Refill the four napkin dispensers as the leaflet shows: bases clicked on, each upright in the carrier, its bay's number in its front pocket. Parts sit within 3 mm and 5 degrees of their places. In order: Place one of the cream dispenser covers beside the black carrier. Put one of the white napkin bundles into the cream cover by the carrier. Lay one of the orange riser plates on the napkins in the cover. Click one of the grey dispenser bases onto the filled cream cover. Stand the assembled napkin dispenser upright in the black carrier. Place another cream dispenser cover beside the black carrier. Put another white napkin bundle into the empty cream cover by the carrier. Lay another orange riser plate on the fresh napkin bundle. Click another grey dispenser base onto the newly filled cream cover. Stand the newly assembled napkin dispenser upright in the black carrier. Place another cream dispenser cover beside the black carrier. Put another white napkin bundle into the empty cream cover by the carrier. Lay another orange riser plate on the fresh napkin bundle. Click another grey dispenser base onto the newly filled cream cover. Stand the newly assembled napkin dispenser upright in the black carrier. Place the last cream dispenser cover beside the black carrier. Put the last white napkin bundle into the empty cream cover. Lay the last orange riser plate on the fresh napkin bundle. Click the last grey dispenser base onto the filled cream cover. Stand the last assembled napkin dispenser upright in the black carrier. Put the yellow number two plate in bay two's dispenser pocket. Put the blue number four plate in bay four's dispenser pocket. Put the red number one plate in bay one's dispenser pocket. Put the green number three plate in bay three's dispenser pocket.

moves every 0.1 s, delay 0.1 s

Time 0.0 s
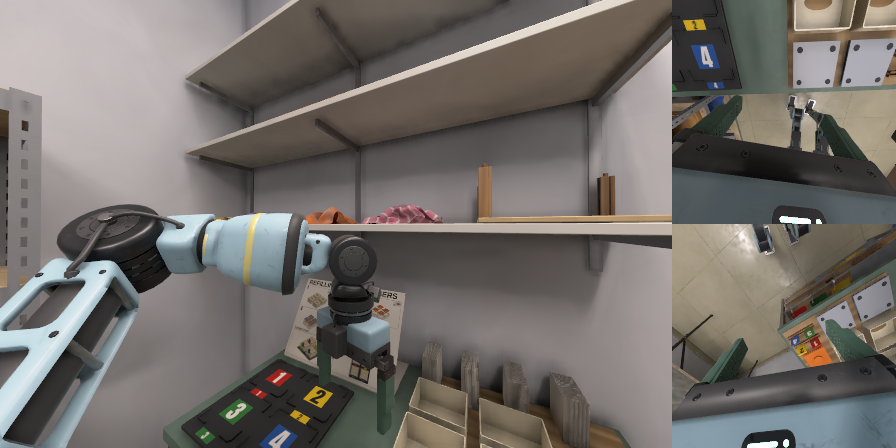C499 R560545256497600500439499579110e598513192 L505567336499600499569500427110e429508326 E547500

hold
R505503496
R512509490500499500500
R524517482500498500500
R535524474500498499500e519520466
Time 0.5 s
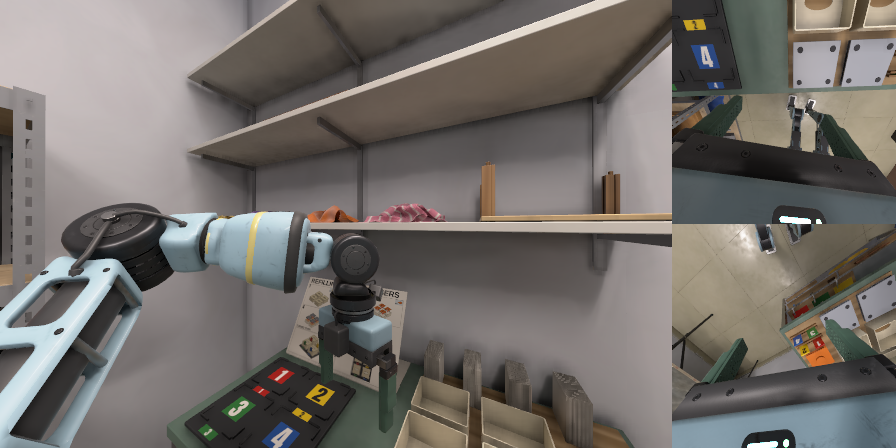C500 R564548253497600500439499579110e599514189 L505567336500600499569500427110e429508326 E547500

R542529468500498499500e520525457
R544531465501497499500e517528454
R544531466500497499500
R543531466500498499500
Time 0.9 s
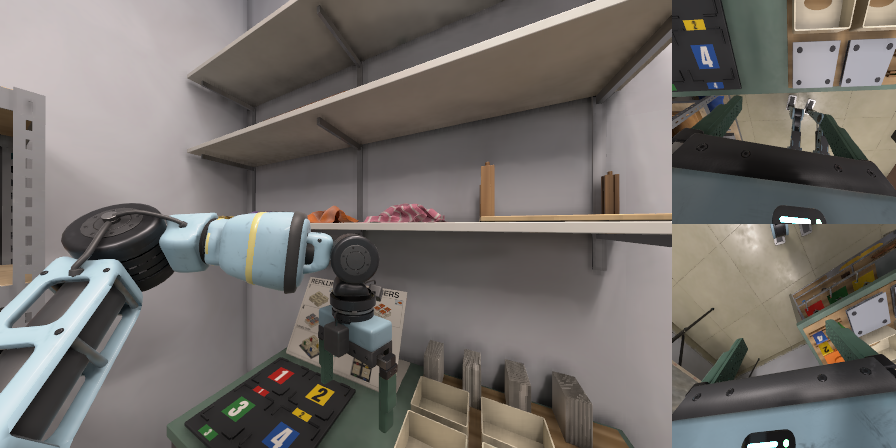C500 R582560239498600500436499577110e607525172 L505567336500600499569500427110e429508326 E547500

R542530467500498499500
R541529468500498499500
R534523474500498499500e498519468
R523516482500498499500
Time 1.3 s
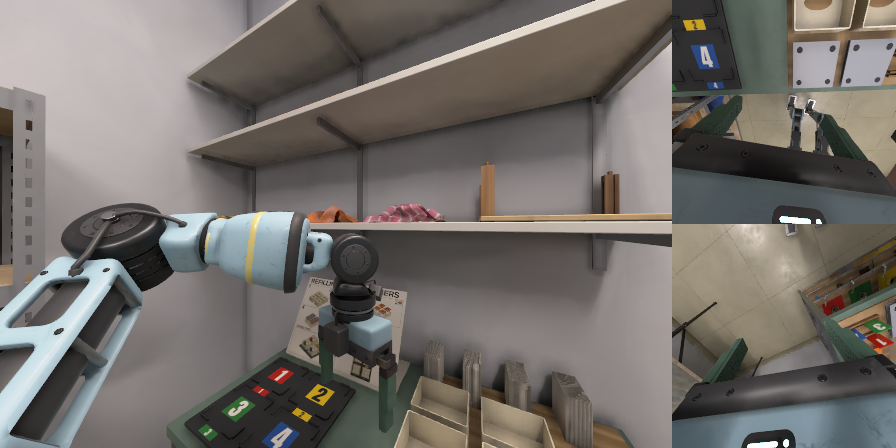C500 R600573225499600501434499575110e610539154 L505567336500600499569500427110e429508326 E547500

R512508491
R505504497
hold
hold
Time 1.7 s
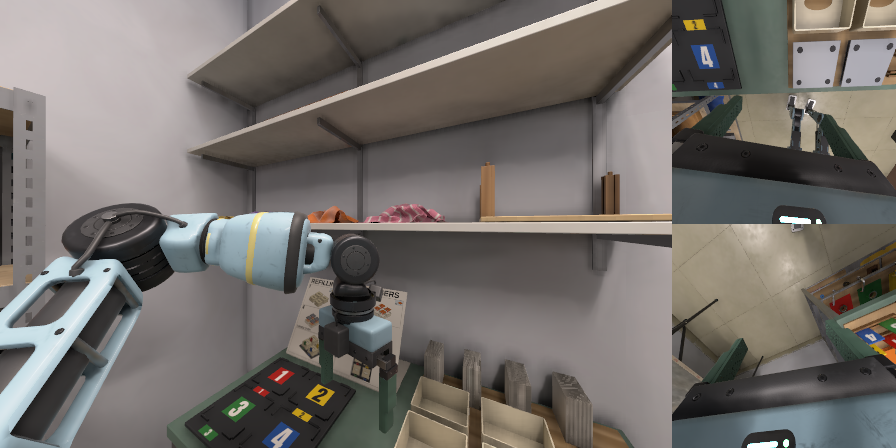C500 R604577221500600501432499574110e610542147 L505567336500600499569500427110e429508326 E547500

hold
E491509
E467533
E434566
E400599
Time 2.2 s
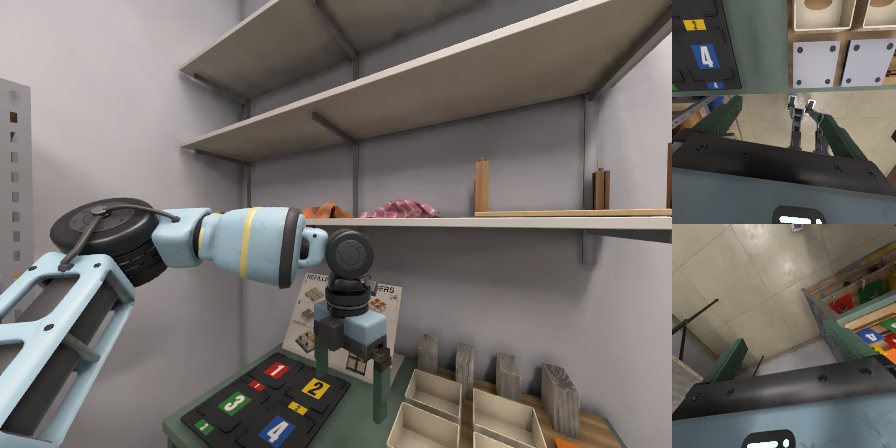C502 R605576225500600501430500571110e613541151 L501567336499600499571500430110e426507324 E545502

E375624
E363636
E366634
E383617
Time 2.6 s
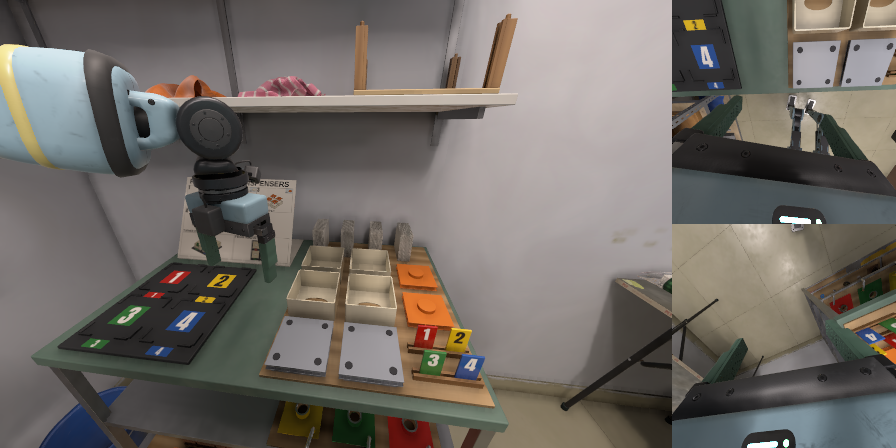C529 R594565272500600500405500532110e635531210 L452556325500600499595500469110e390496280 E518529

E414586
hold
hold
hold
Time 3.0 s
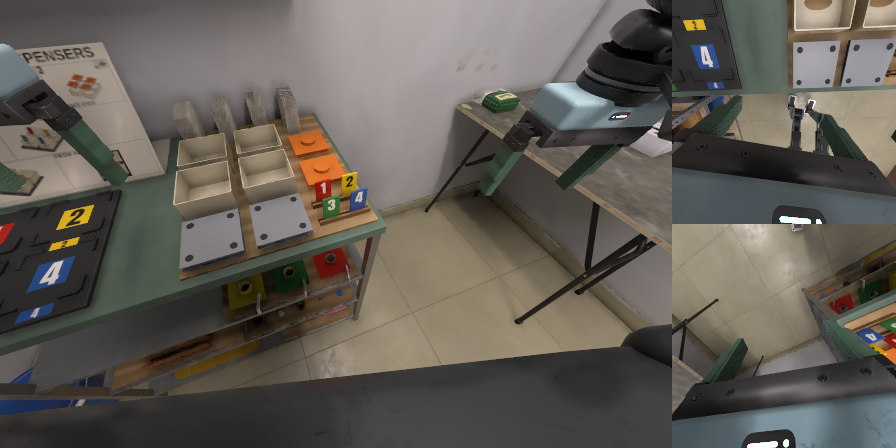C553 R568556311500600500400500491110e630522270 L417547302500600499599500510110e378487236 E494553

hold
hold
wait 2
R500498500 L500499500
R500492500501500500500e498512508 L500492500e502491498
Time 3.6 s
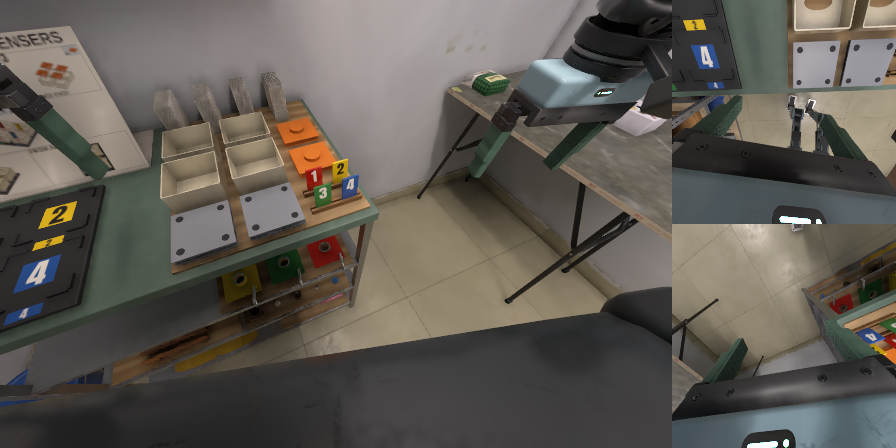C555 R566556313500600500401500489110e629521274 L415547300500600499599500512110e378487234 E492555

R500483500e495517514 L500483499501500500500e504480496
R500478500e492512514 L501477500e505473495
R500477500e492503510 L500477500e505473497
R500482500e495493503 L500481500e504476499
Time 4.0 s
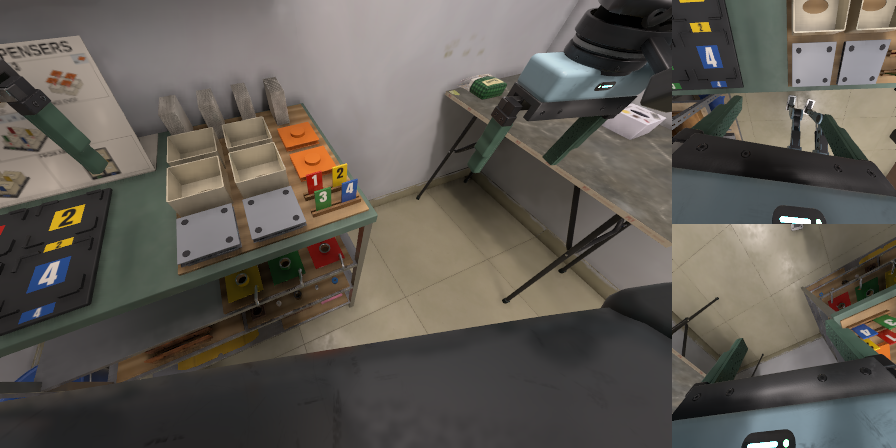C555 R566555315499600501401500489110e627532280 L415546302500600500599500512110e379486234 E492555

R500490500e498490500 L500490500499500500500e502484501
R500498500 L500498501
hold
hold
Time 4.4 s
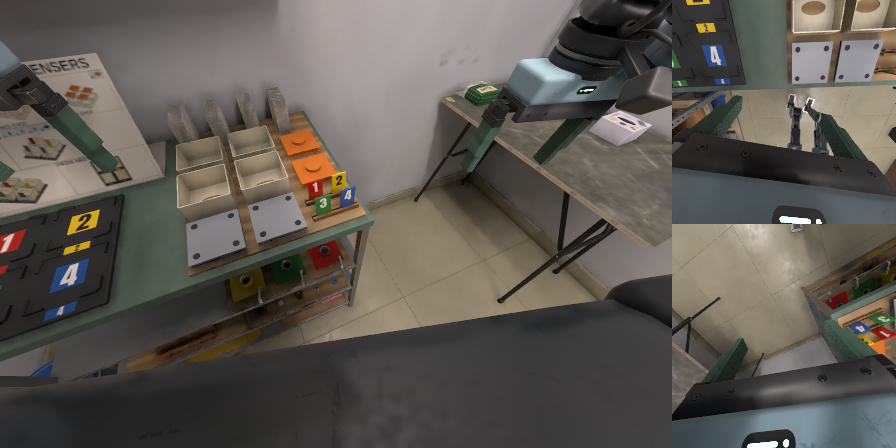C555 R565557318500600501401500489110e626537283 L415548305500600499599500513110e380486237 E492555

R500498500500500500500
hold
hold
L498499500500499500500
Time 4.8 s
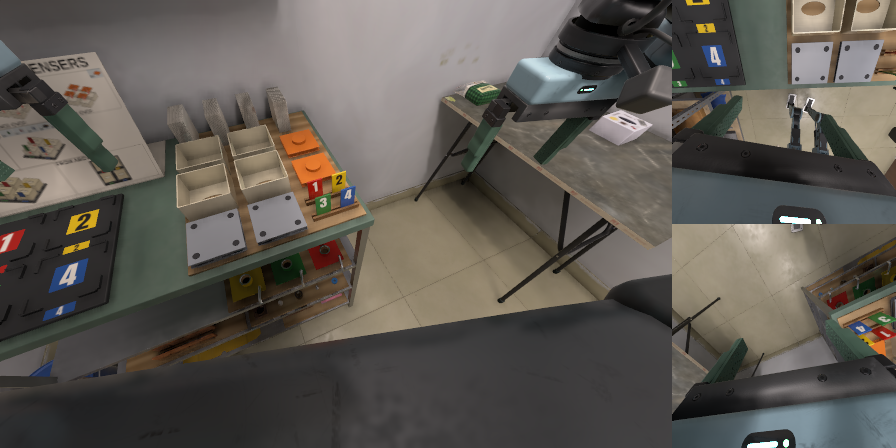C555 R566557318500600501401500489110e625536283 L415548305500600499599500513110e380486237 E492555

L495498499500497500500
L491497498501495499500
L488497497502494499500
L484496496502492499500e494502486
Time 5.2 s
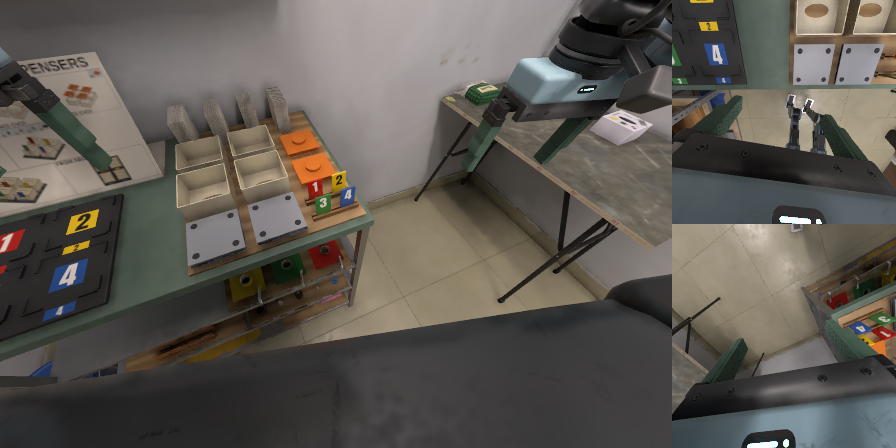C555 R566557318500600501401500489110e625536283 L413547304501600500599499516110e379486235 E492555

L481495495503489498500e494501483
L479494494503487497500e492504480
L476494493503486496500e490506479
L474496492503484496500e489508477
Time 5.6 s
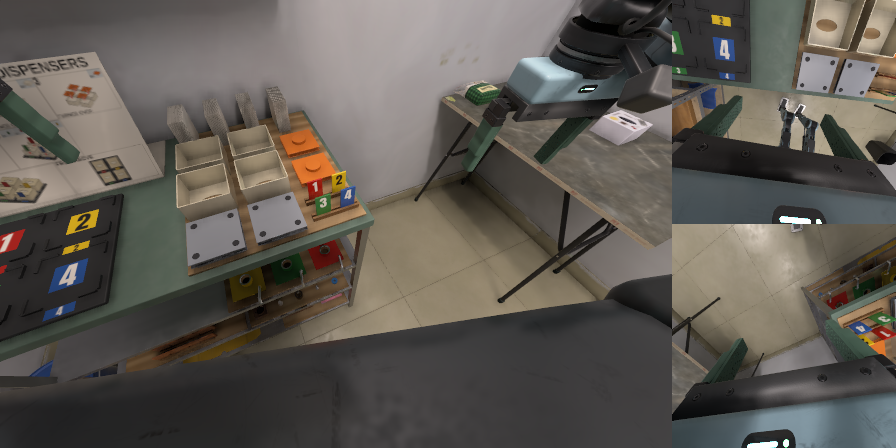C555 R566557318500600501401500489110e625536283 L405545302503600504595495531110e376487228 E492555

L473496491504483495500e489510475
L472499489504482494500e488514474
L472500488503482493500e487516474
L474503488503482492500e487518475
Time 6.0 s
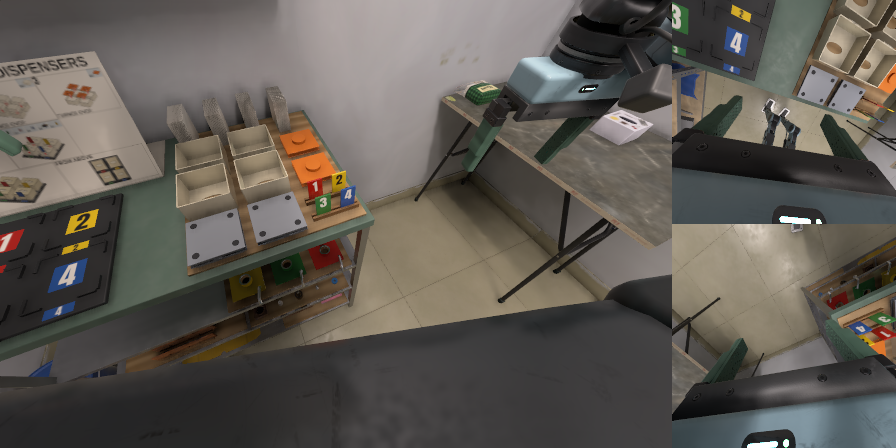C555 R566557317500600501401500489110e625536283 L393543299510599511583486553110e371492217 E492555

L475506488503481490500e487522476
L477509489502481489500
L480511490501481488500
L484514492501482487500
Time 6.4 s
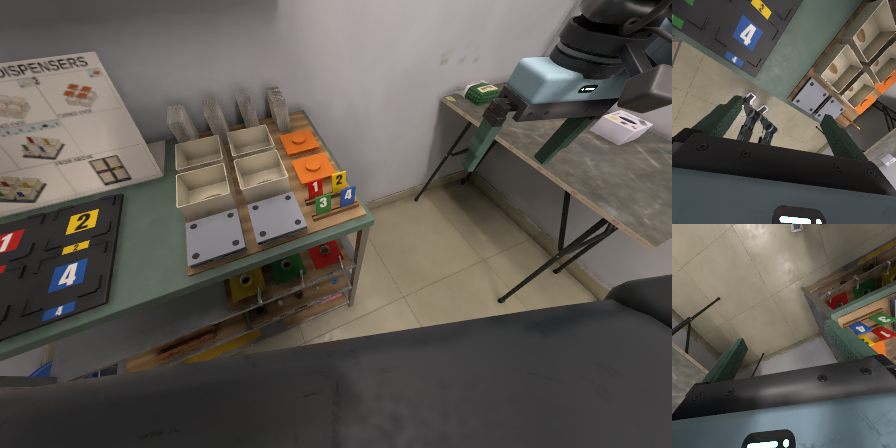C555 R566557317500600501401500489110e625536283 L383546294520596519563473573110e365502207 E492555

L489516495500484487500
L494518498499485486500e489533491
L499519501499486485500e489536496
L504520504498488485500e490537500
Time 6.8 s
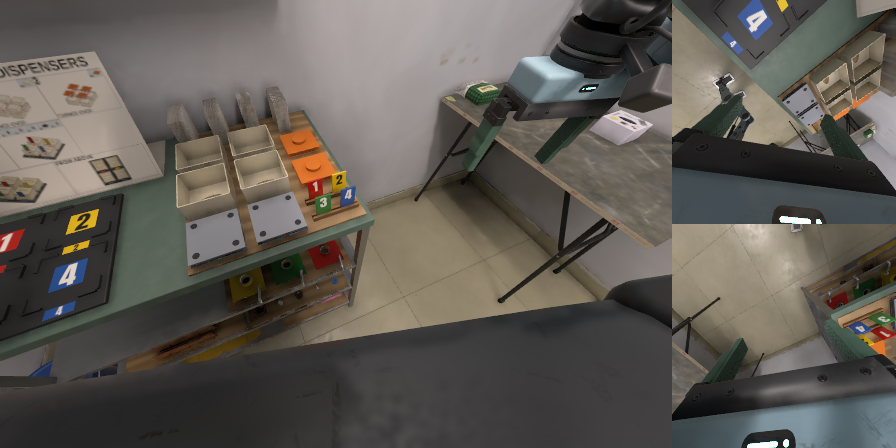C555 R566557317500600501401500489110e625536283 L378553292533591526536463586110e360515202 E492555

L508520507497490486500e492534505
L513519511497492487500e493534510
L518517514496493487500e494531514
L521514515495494488500e495526518
